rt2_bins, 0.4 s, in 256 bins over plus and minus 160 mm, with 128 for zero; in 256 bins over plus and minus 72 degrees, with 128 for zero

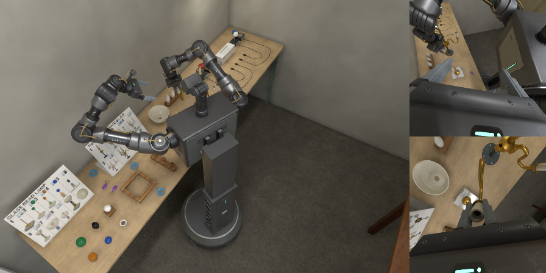R 555 -123 353, -1 -19 -98, -34 -92 19, 23. L 321 160 687, -8 -78 -62, -99 15 -6, 110. Base. Camera -777 507 1752, 50 -31 -80, -57 -82 -4

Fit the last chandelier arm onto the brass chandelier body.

0 145 112 122 126 119 101 254 128 128 128 128 128 128 0 128 128 128
